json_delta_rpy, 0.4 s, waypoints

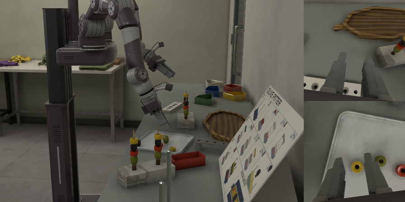R 380 -531 921, 47 1 -88, 0 -100 0, 33. L 428 -104 1050, 74 -35 -57, -44 -90 -1, 28. Base. Camera 310 -1877 1347, 1 97 -24, 100 -1 0

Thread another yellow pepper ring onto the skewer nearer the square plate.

{"right": {"position": {"x": 0.2, "y": -0.8, "z": -38.7}, "rotation": {"roll": -0.2, "pitch": 0.0, "yaw": 0.0}}, "left": {"position": {"x": -0.3, "y": 0.3, "z": 0.1}}, "base": {"forward": 0.1, "left": 0.0, "turn_left": 0.0}}
